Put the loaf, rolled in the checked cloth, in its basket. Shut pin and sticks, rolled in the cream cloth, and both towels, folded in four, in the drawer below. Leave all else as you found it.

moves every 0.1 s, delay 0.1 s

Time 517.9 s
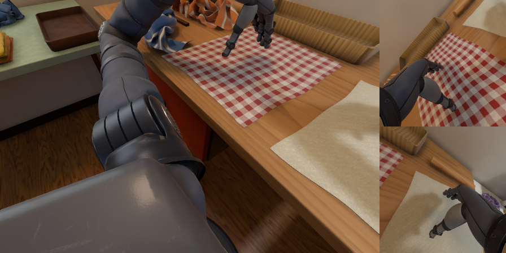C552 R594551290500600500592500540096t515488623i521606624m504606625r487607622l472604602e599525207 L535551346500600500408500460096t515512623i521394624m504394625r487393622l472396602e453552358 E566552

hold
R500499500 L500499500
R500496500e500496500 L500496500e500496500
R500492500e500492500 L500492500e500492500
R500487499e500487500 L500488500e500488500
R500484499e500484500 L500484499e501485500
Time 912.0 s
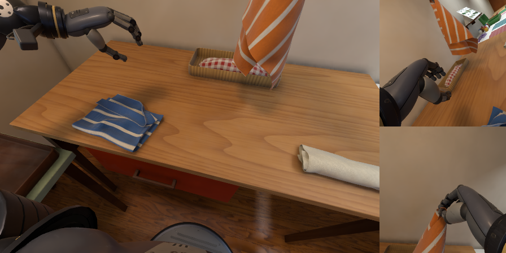C552 R548476357491565576546435561000t514542622i519555626m504558626r487550622l473552609e599505268 L460556353552582525426557464044t515483624i521424625m504423625r487423621l472422609e370552275 E515552

R504498497503510506500
R504497497503510507500
R504498497502510507500
R504498498502510506500
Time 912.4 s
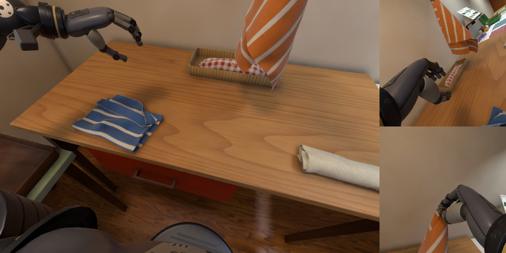C552 R550475356497560580560438550000t514542622i519555626m504558626r487550622l473552609e596503268 L460556353552582525426557464044t515483624i521424625m504423625r487423621l472422609e370552275 E515552

R503498498503510506500
R504498498503510506500t504522490
R504498498503509507500
R504497498503508508500
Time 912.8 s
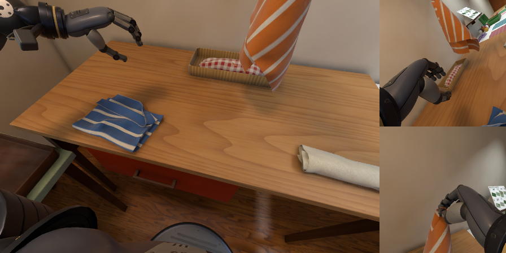C552 R551474355503557582572442538000t514543622i519555626m504558626r487550622l473552609e593501269 L460556353552582525426557464044t515483624i521424625m504423625r487423621l472422609e370552275 E515552

R505497498504508509500
R504498498504508509500
R504498499503508509500
R504498499503508508500
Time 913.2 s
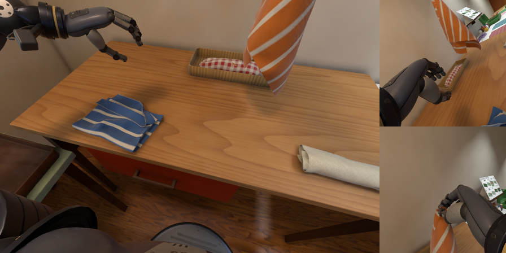C552 R553473355505553584583450526000t514543622i519556626m504558626r487550622l473552609e590500271 L460556353552582525426557464044t515483624i521424625m504423625r487423621l472422609e370552275 E515552

R504498498503508508500e492496500
R504498498504508509500
R505497498504508509500
R504498499503508509500
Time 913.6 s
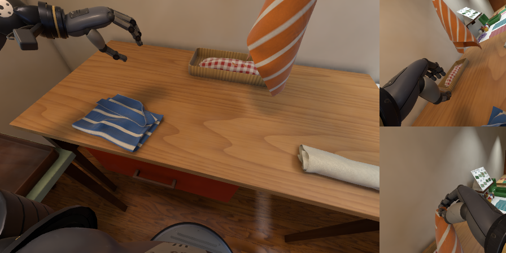C552 R555472354509550586591461513000t514543622i519555626m504558626r487550622l473552609e587499271 L460556353552582525426557464044t515483624i521424625m504423625r487423621l472422609e370552275 E515552

R504498499503508509500
R504498499504508508500
R504498498504508508500e492494498
R504498498503508509500e491490494
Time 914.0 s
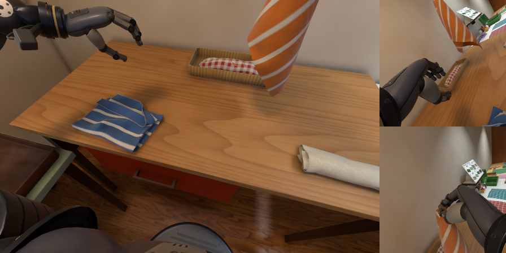C553 R557471354513547587596472501000t514543622i518555626m504558626r487550622l473552609e583499273 L460556353552582525426557464044t515483624i521424625m504423625r487423621l472422609e370552275 E515552

R504497498503508509500e490489493
R504497498503508508500e490491495
R504498499504508508500e490494497
R504498499504508509500e490494497
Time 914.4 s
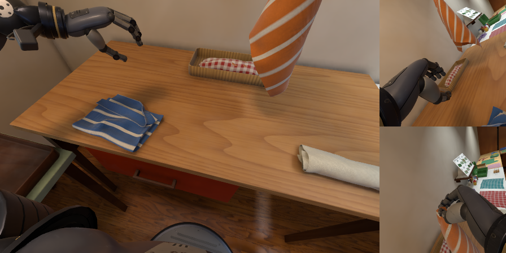C552 R559470353518544588598485488000t514543622i518555626m504558626r487550622l473552609e579495271 L460556353552582525426557464044t515483624i521424625m504423625r487423621l472422609e370552275 E515552

R504498499503507509500e489494497
R503497498503507508500e490495498
R502498498502505505500
R502499499501504504500
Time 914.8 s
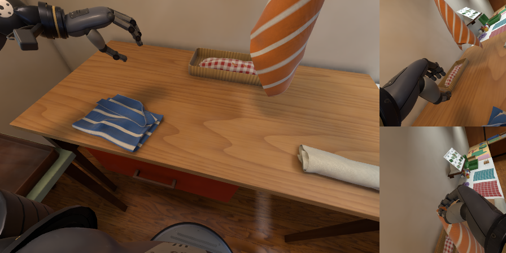C552 R560469353521542588597498477000t514543622i518555626m504558626r487550622l473552609e574492270 L460556353552582525426557464044t515483624i521424625m504423625r487423621l472422609e370552275 E515552

R502500500501502502500
hold
hold
hold
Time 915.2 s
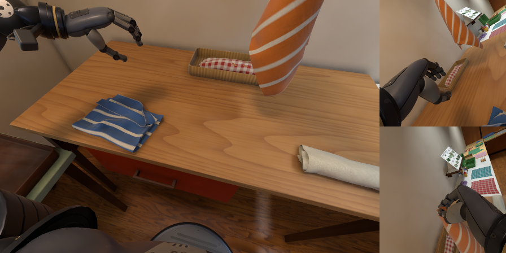C553 R561469353523542588597500475000t514543622i518555626m504558626r487550622l473552609e573492270 L460556353552582525426557464044t515483624i521424625m504423625r487423621l472422609e370552275 E515552

hold
hold
hold
hold
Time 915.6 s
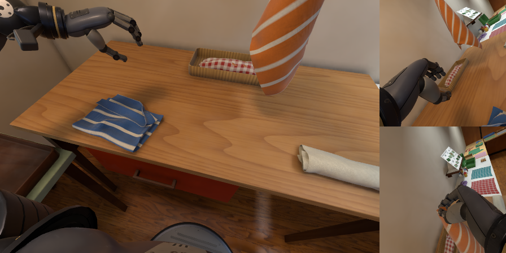C553 R561469353523542588597500475000t514543622i518555626m504558626r487550622l473552609e573492270 L460556353552582525426557464044t515483624i521424625m504423625r487423621l472422609e370552275 E515552

hold
hold
hold
hold
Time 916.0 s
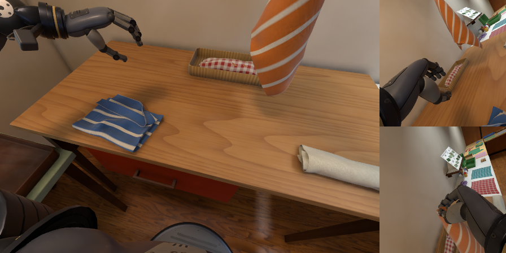C552 R561469353523542588597500475000t514543622i518555626m504558626r487550622l473552609e573492270 L460556353552582525426557464044t515483624i521424625m504423625r487423621l472422609e370552275 E515552

hold
hold
hold
hold
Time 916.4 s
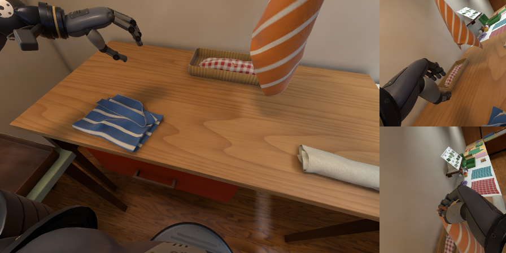C552 R561469353523542588597500475000t514543622i518555626m504558626r487550622l473552609e573492270 L460556353552582525426557464044t515483624i521424625m504423625r487423621l472422609e370552275 E515552

hold
hold
hold
hold
hold
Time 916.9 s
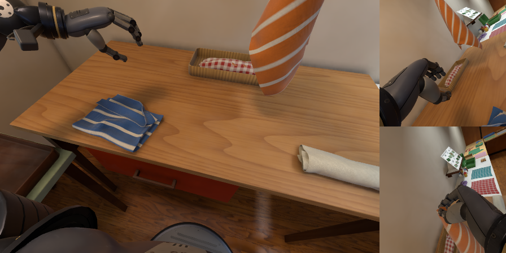C552 R561469353523542588597500475000t514543622i518555626m504558626r487550622l473552609e573492270 L460556353552582525426557464044t515483624i521424625m504423625r487423621l472422609e370552275 E515552

hold
hold
hold
hold
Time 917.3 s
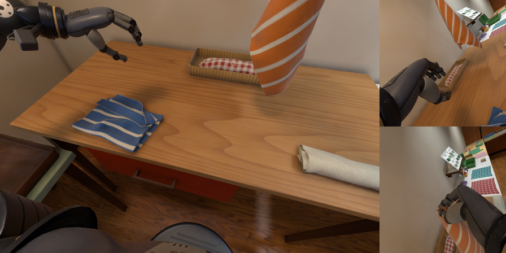C552 R561469353523542588597500475000t514543622i518555626m504558626r487550622l473552609e573492270 L460556353552582525426557464044t515483624i521424625m504423625r487423621l472422609e370552275 E515552

hold
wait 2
L502500502499499498500
L505501504498498496500
L508503506496496494500
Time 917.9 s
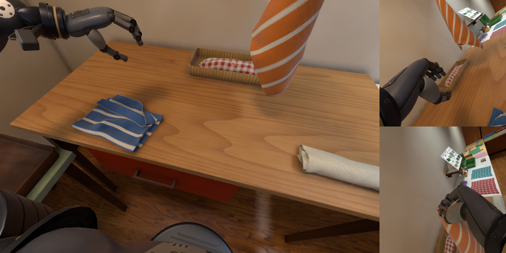C552 R561469353523542588597500475000t514543622i518555626m504558626r487550622l473552609e573492270 L461556354553581524428558463044t515483624i521424625m504423625r487423621l472422609e370552275 E515552

L510504508495495492500
L512504510494494490500
L513504510494493490500
L514504510493493490500
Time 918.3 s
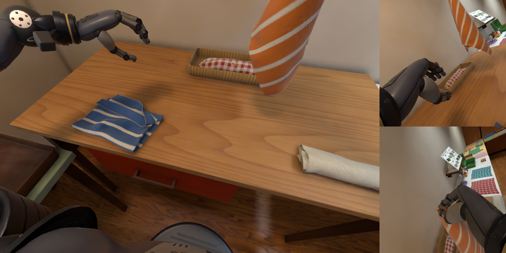C552 R561469353523542588597500475000t514543622i518555626m504558626r487550622l473552609e573492270 L466558357561576523438563453044t515483624i521424625m504423625r487423621l472422609e370553277 E515552

L515504509493494490500
L516504509494494489500
L516505508494493489500
L515505508494493490500
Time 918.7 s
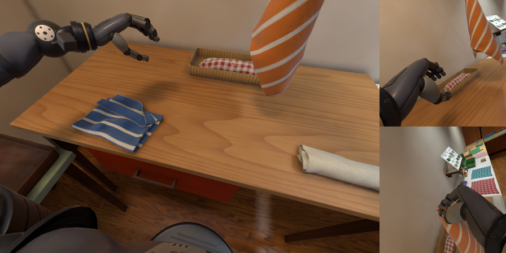C553 R561469353523542588597500475000t514543622i518555626m504558626r487550622l473552609e573492270 L472559361570568522453567442044t515483624i521424625m504423625r487423621l472422609e372554281 E515552

L515504507494493490500
L512503505495495492500
L509502503497497495500
Re500500499 L508502502497497496500e503489505
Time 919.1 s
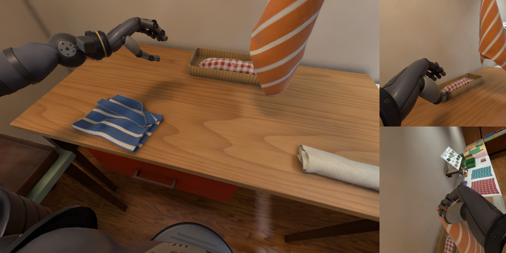C553 R561469353523542588597500475000t514543622i518555626m504558626r487550622l473552609e573492270 L478561364576560523467567433044t515483624i521424625m504423625r487423621l472422609e374554285 E515552

Re500500499 L509502502497497496500e504481506
Re500501500 L508501502498498495500e505476505
L509503502496497494500e507472507
L510504503495496494500e510470509
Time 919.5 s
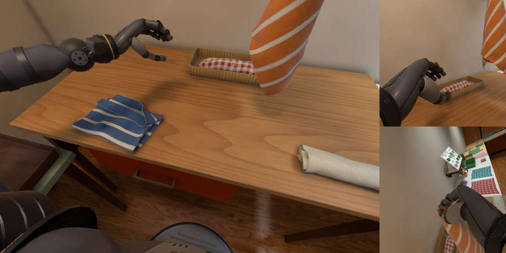C552 R561469353523542588597500475000t514543622i518555626m504558626r487550622l473552609e573492270 L482561365580556523474566429044t515483624i521424625m504423625r487423621l472422609e376547287 E515552

L511505505495494493500e512476512
L514505505494494492500e513487515
L517506505493494491500e513493517
L518506504493494490500e514497518
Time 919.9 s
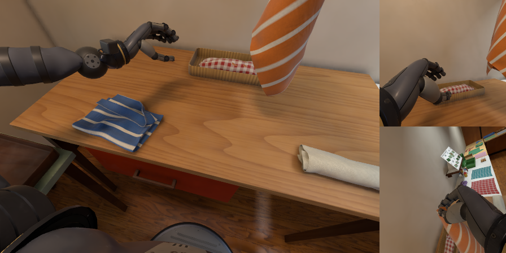C552 R561469353523542588597500475000t514543622i518555626m504558626r487550622l473552609e573492270 L488562367584548525487562423044t515483624i521424625m504423625r487423621l472422609e380538292 E515552

L518506504493494490500e514500518
L519506504491497490500
L520505503490499490500
L521505503490499491500
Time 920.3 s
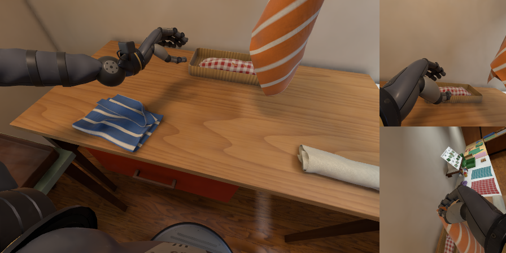C552 R561469353523542588597500475000t514543622i518555626m504558626r487550622l473552609e573492270 L496565369589539525501553415044t515483624i521424625m504423625r487423621l472422609e386537300 E515552

L521505503490499491500
L522505502489499491500
L523505501489499491500
L523505501490499491500
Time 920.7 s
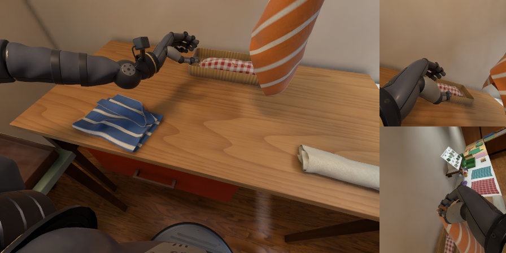C553 R561469353523542588597500475000t514543622i518555626m504558626r487550622l473552609e573492270 L505566370593530521508538408044t515483624i521424625m504423625r487423621l472422609e393537307 E515552

L523505501490500490500
L524505501490500490500
L524505500490499491500
L525505499490499491500e522501514
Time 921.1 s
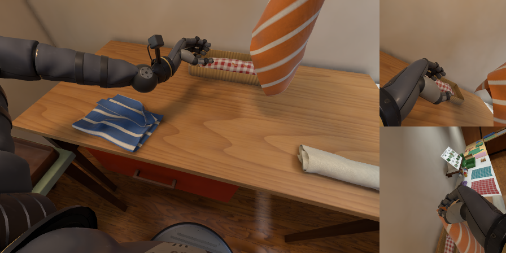C553 R561469353523542588597500475000t514543622i518555626m504558626r487550622l473552609e573492270 L516568370596519518513522403044t515483624i521424625m504423625r487423621l472422609e402539314 E515552

L525506499490499491500
L524505499490499491500
L521504499491499492500
L516504498493499494500
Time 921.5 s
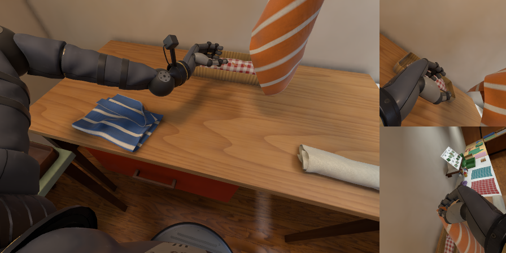C552 R561469353523542588597500475000t514543622i518555626m504558626r487550622l473552609e573492270 L526570370598509517517506402044t515483624i521424625m504423625r487423621l472422609e411541319 E515552

L511503498496500496500
L506500499
hold
hold
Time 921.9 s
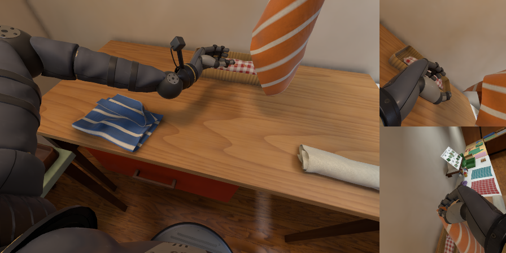C552 R561469353523542588597500475000t514543622i518555626m504558626r487550622l473552609e573492270 L530571369598505517517500401044t515483624i521424625m504423625r487423621l472422609e415543322 E515552

hold
L503500500500500499500t500501500i500499500r500499500l500499500
L506501500500501497500t500502500i500498500m500498500r500498500l500497500
L511501500500502495500
L515501501501502494500t501503500i499497500m500497500r500497500l501497500
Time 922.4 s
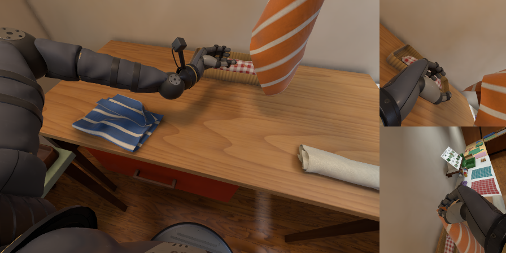C552 R561469353523542588597500475000t514543622i518555626m504558626r487550622l473552609e573492270 L532571369599502516516500401046t514484624i522422625m504422625r487422621l472420610e416544322 E515552

L517500501501502492500
L518501501501503491500t500503500i500497500m500498500r500497500l500498500
L518501501501503492500t500502500
L516500500501502493500t500502500m500498500l500499500e517512505
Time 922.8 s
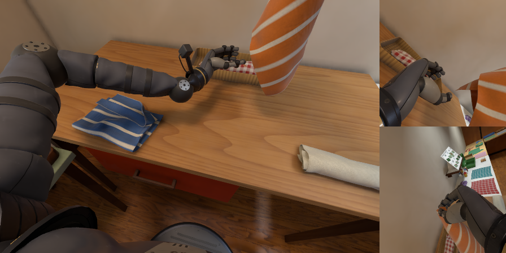C552 R561469353523542588597500475000t514543622i518555626m504558626r487550622l473552609e573492270 L539571370599491512512500401052t515487624i521419625m504419625r487419621l472417610e422551325 E515552

L512500500501501494500i500499500m500499500
L509500500501501496500
L504500500500501498500
hold
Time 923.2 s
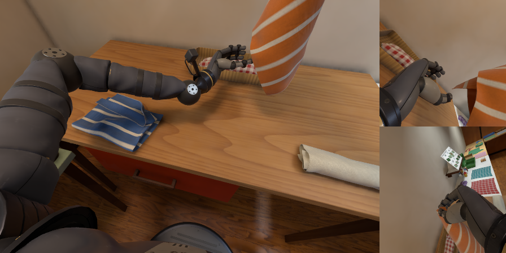C553 R561468353523542588597500475000t514543622i518555626m504558626r487550622l473552609e573492270 L544570370598483510510500400055t515488624i521418625m504418625r487418621l472416610e427556326 E515552

hold
hold
L503499499500499498500
L506498498501497496500t500499500r500501500l500501500
L509498497501496494500t500494500i500503500m500502500
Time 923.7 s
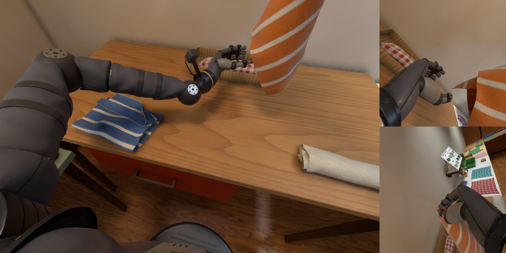C552 R561468353523542588597500475000t514543622i518555626m504558626r487550622l473552609e573492270 L544570370598482510510500401055t515488624i521418625m504418625r487418621l472416610e428556326 E515552

L512498497501495492500t500498500m500503500r500502500l500502500
L514498496502494490500t500492499i500504499
L514497496502493490500t499500500i500502500m500502500r500502500l500502500
L514496497502494492500t500501500
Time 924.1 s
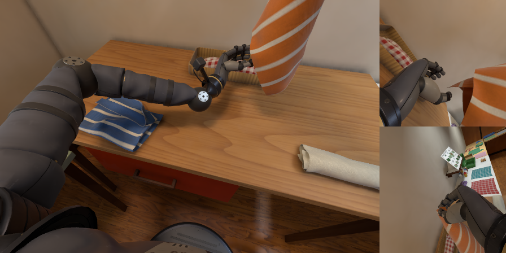C552 R561468353523542588597500475000t514543622i518555626m504558626r487550622l473552609e573492270 L549568369594471517517500402047t515484624i521421625m504421625r487420621l473418610e435562327 E515552

L514495498501496494500
L514495500500498496500t500501500e517502500
L513495502t500499500m500501500r500501500l500501500e516496501
L512495504t500499500e514495501
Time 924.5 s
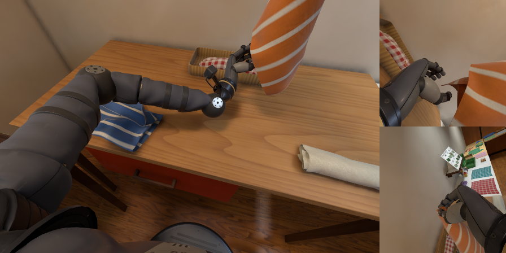C553 R561469353523542588597500475000t514543622i518555626m504558626r487550622l473552609e573492270 L555567368590462522523500403047t515484624i521422625m504422625r487421621l472419610e444566328 E515552

L511495505e509500500
L509495505e508499500
L506497503
hold
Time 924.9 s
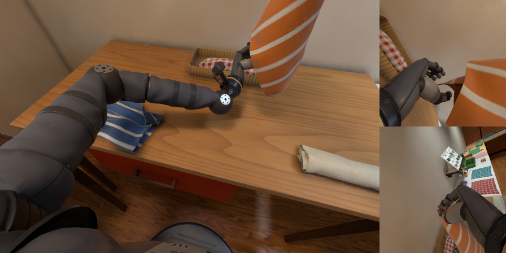C552 R561469353523542588597500475000t514543622i518555626m504558626r487550622l473552609e573492270 L559565370590462522524500403046t515484624i521422625m504423625r487422621l472420610e449566328 E515552

hold
L500500500
hold
Lt500496500i500504500m500505500r500504500l500503500
Li500505500r500505500l500504500
